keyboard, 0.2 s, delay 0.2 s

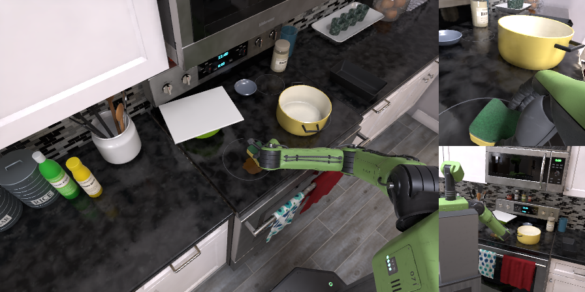R 166 965 659, -33 89 31, 73 3 68, 47, tips 17 13 125, 21 75 126, 4 74 126, -13 69 122. Camera 992, 0 81 58, 100 1 0

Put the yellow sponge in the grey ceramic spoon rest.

> a6 r1 s13 q8 x15
